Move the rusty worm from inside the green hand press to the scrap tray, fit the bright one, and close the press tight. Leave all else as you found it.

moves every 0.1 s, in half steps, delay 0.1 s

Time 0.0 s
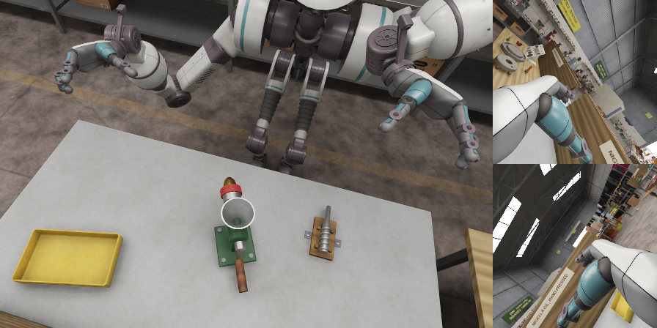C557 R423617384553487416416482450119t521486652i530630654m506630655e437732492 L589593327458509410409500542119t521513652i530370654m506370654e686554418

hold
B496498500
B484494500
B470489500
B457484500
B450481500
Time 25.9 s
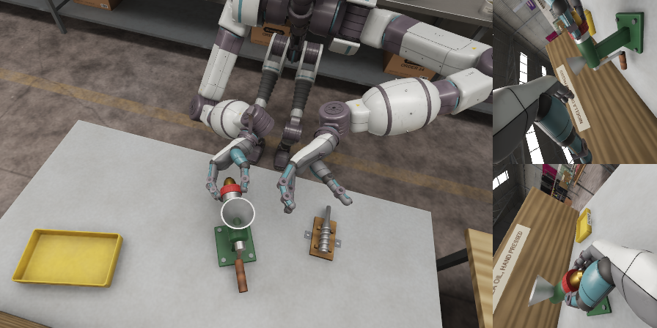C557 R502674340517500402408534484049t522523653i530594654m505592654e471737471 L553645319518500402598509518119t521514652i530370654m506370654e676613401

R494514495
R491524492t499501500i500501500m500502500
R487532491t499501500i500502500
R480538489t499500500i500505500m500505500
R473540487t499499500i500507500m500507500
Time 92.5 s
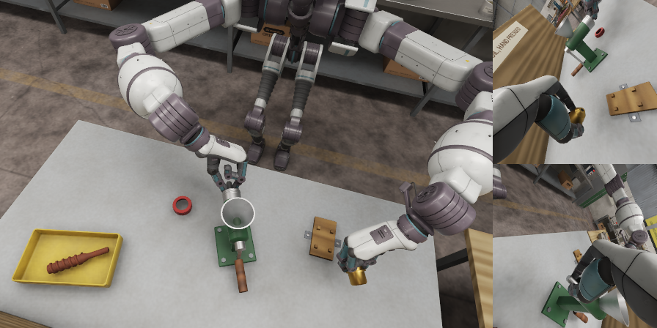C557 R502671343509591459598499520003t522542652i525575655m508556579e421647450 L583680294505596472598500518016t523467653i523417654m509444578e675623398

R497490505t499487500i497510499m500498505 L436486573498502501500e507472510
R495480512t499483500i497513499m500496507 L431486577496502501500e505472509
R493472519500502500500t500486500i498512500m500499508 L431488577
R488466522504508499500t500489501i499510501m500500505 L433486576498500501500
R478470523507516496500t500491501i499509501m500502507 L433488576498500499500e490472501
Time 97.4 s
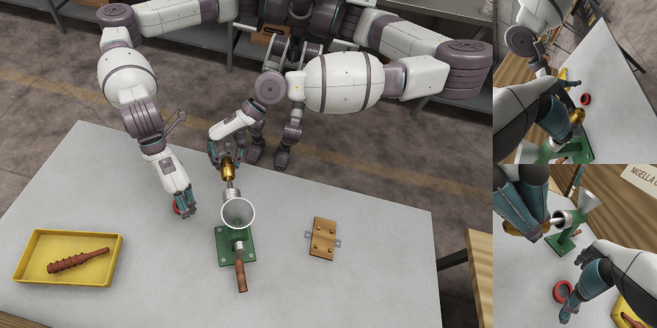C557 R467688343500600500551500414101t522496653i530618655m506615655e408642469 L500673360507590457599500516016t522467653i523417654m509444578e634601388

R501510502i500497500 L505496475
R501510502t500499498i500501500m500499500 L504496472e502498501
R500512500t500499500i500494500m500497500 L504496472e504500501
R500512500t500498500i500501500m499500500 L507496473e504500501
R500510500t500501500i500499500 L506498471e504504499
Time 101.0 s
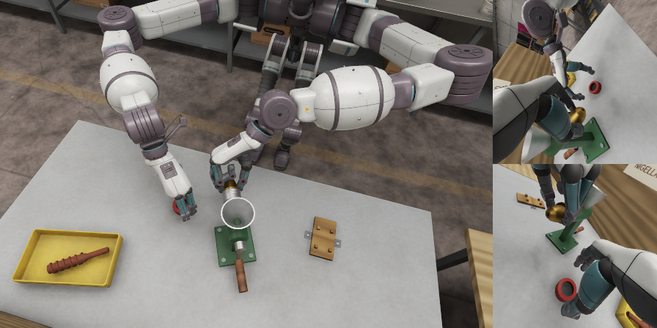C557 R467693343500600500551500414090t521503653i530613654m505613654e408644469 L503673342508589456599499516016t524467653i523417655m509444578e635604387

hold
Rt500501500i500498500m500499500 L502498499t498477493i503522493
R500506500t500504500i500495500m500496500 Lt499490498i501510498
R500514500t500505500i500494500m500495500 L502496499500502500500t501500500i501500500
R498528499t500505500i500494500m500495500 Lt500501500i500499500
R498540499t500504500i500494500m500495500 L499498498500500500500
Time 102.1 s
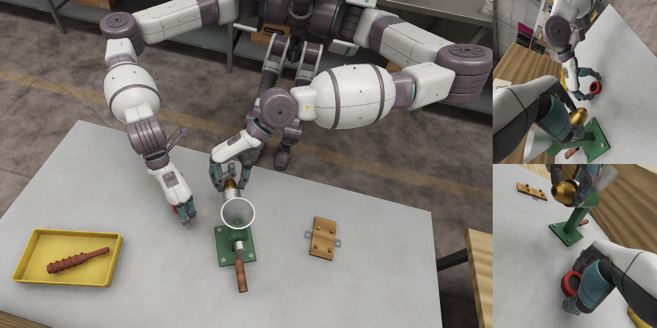C557 R466705343500600500551500414068t521512653i530599654m506602654e408649469 L503671343508589456599499516024t523472654i522411655m509444579e636604387

Rt500504500i500495500m500495500 L497466518t498511500i499489500m500500507
Rt500504500i500495500m500495500 L497462520t499509500i500491500m500500507
Rt500504500i500495500m500495500 L497464520i500495500m500500507e500478508
Rt500504500i500496500m500495500e500492500 L498470515i500498500m500501505e500478508
Rt500499500i500501500m500495500 L498482509e499488504
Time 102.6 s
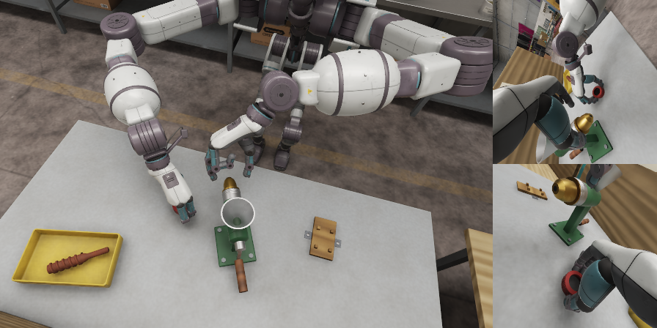C557 R466706343500600500551500414056t521517653i530593654m506594654e408650469 L502662347508589456599499516045t521486653i521397654m509445591e636599389

Rt500499500m500495500 L499490504e499494502
Rm500495500 Le502498501
Rm500499500
Rt501512499i500494499m500498499
Rt502527496i500485498m500494498
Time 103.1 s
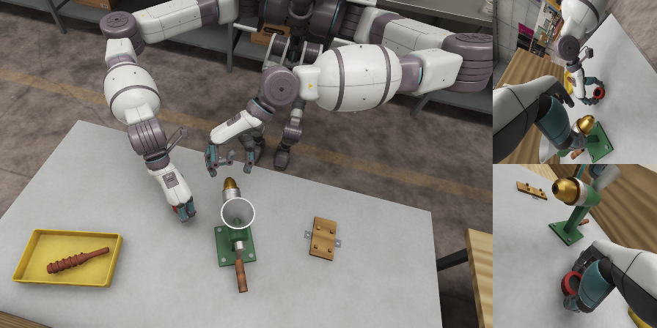C557 R466706343500600500551500414055t521516653i530594654m506589655e408649469 L502660348508589456599499516045t522487653i521397655m509446592e636598390

Rt503539491i500477495m501489496
Ri500477495m501487496
Rt503538491i499475494m501485496 L499502498
hold
hold
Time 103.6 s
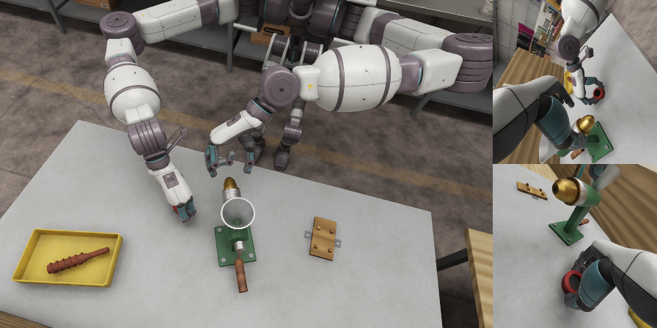C557 R466706343500600500551500414049t522521653i530591654m506590654e408649469 L502660348508589456599499516045t522487653i521397655m509446592e636598389

Rt503538490
hold
Rt502536491i500477494m500487496 L502498501
R500496500t502534492i500479495 L512496505
R500488500t502532493i500480496m500488497 L526494511
R501476502498502501500t502530494i499481496 L549488519
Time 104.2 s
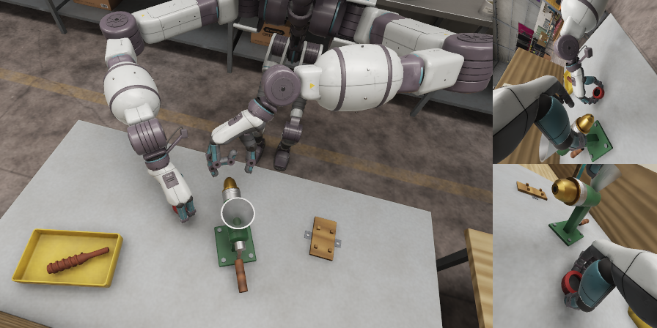C557 R466705343500600500551500414049t521520653i530591654m505589654e408649469 L504660349508589456599499516045t521487653i521397655m509446592e637598390

R502466508493506498500t502529494m501489497 L571484523
R505456517486514496500t502528495i499482496 L588480524e589526519
R509452529479524494500t501527495i500483496 L596478520
R511452536472532490500t501526495m501490497 L591480513
R513452542464534486500 L575482507
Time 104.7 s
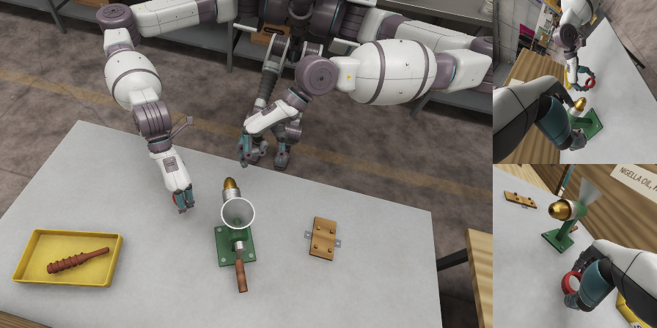C557 R468695347502599487538487408050t521520653i530591654m506589655e404647476 L525655354507589456599500516045t521487653i521397655m509446592e657602395

R514458542461532482500t502528494i499483496m500489496 L549490504
R518466539460530478500t502530494i499482496 L529494500e526512509
R520474532460528477500 Le511512501
R523478529458528477500t502533492i500480495m501488496 L503502497
R524480526459524475500e500572542
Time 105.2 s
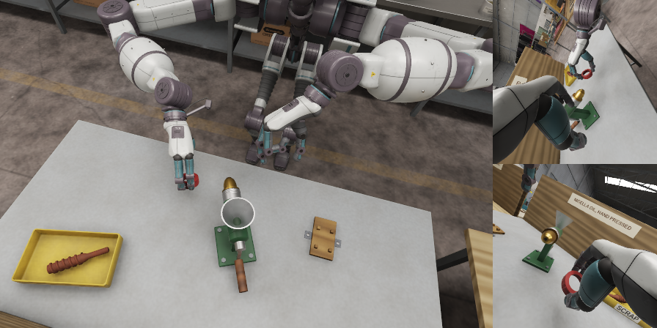C557 R472684355510587451505451413049t521520653i530591654m505589654e397654496 L535653355507589456599500516045t521487653i521397655m509446592e669605399

R524482524459522475500e508578533
R525486522459522473500e513580523 L501498502
R528490519457520469500e520588513
R534490515457518467500e532604503
R538494514456518463500e546618495
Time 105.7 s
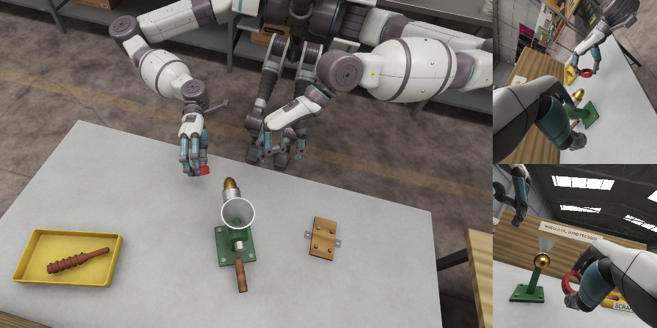C557 R479678360516558420473425440049t521520653i530591654m506589654e399674504 L535653355508590456599499516045t521487653i521397655m509446592e669605399

R541496513456516459500e559626489
R547498509458514456500e573630478
R551502504462514455500t503532493e585626469
R554504499466510456500e593616462
R550504492472508460500e589598463
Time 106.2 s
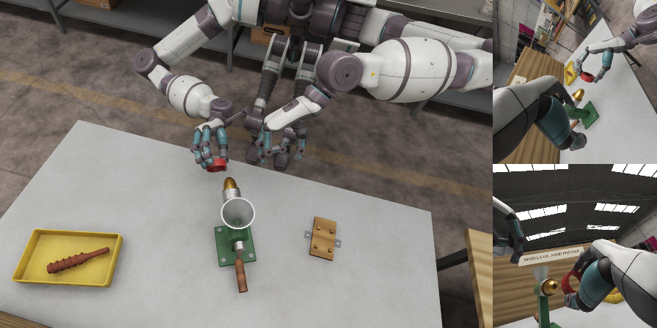C557 R490674363520521404440425471049t521520653i530591654m506589654e415705501 L535653355508590456599499516045t521487653i521397655m509446592e669605399

R539506484480506468500e577574465
R528504483488504481500e554546471
R514504485493502492500e530522481
R505502490
hold
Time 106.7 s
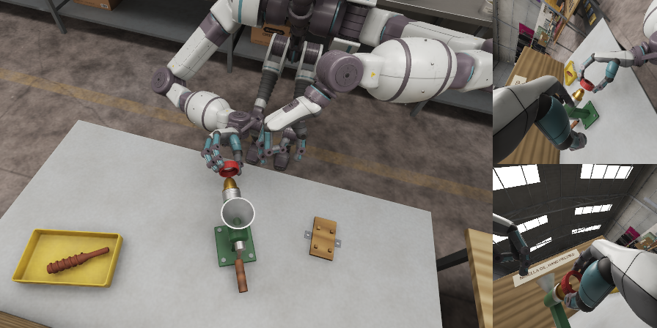C557 R499674359518500402423438486049t521520653i530591654m506589654e431722493 L535653354508590456599499516045t521487653i521397655m509446592e669605399

hold
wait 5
R500500494
R501500489
R503500480
R505500474
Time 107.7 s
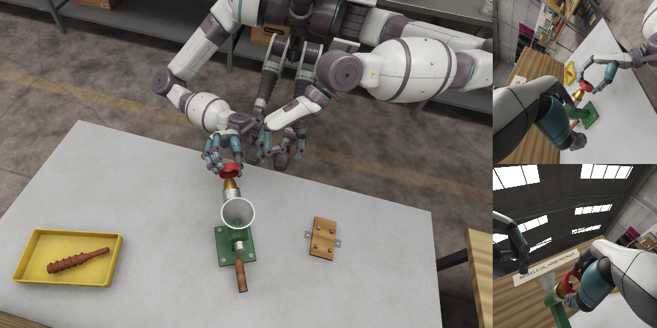C557 R499674358518500402423438486049t521520653i530591654m506589654e432722491 L535653355508590456599499516045t521487653i521397655m509446592e669605399

R505500467
R505500467e511498474
R505500467e510496472
R507500467e513498473
R505498469e512498478
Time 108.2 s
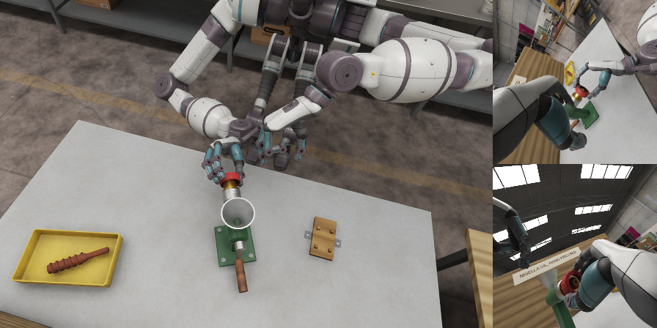C557 R500674350518500402423438486049t521520653i530591654m506589654e435722485 L535653354508590456599499516045t521487653i521397655m509446592e669605399

R503500476e509498483
R503500482e509498487
R504500486e505500490
R502500487
R502502487t503534492i499480495
